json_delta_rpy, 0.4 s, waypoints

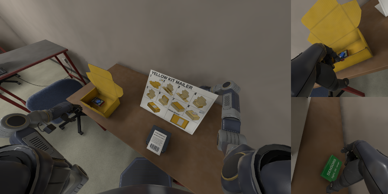R 582 -418 58, 2 -4 -100, 85 53 0, 66, tips 15 -8 124, 15 102 125, 6 44 74, -10 40 66, -22 39 60. L 381 399 157, 19 -7 -98, -92 33 -21, 32, tips 15 -15 125, 15 -80 125, 6 -43 75, -10 -40 66, -21 -39 59. Base. Head 0 52. Camera 108 -1 665, 62 0 -78, 0 -100 0

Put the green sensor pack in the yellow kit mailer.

{"right": {"position": {"x": 10.6, "y": -2.4, "z": -44.3}, "rotation": {"roll": 0.0, "pitch": -0.2, "yaw": -0.8}, "thumb": {"thumb_x": 0.1, "thumb_y": -0.1, "thumb_z": 0.3}, "index": {"index_x": 0.0, "index_y": 0.0, "index_z": 0.3}, "middle": {"middle_x": -0.7, "middle_y": -0.2, "middle_z": -0.5}, "ring": {"ring_x": -0.1, "ring_y": 0.0, "ring_z": -0.2}, "little": {"little_x": 0.2, "little_y": 0.0, "little_z": 0.1}}, "left": {"position": {"x": 0.6, "y": 0.1, "z": -0.4}, "thumb": {"thumb_x": 0.1, "thumb_y": 0.3, "thumb_z": 0.0}, "index": {"index_x": 0.3, "index_y": 0.3, "index_z": 0.2}, "middle": {"middle_x": 0.0, "middle_y": 0.0, "middle_z": 0.1}, "ring": {"ring_x": -0.1, "ring_y": 0.0, "ring_z": 0.1}, "little": {"little_x": 0.2, "little_y": 0.0, "little_z": 0.1}}, "base": {"forward": 0.0, "left": 0.1, "turn_left": 0.0}}
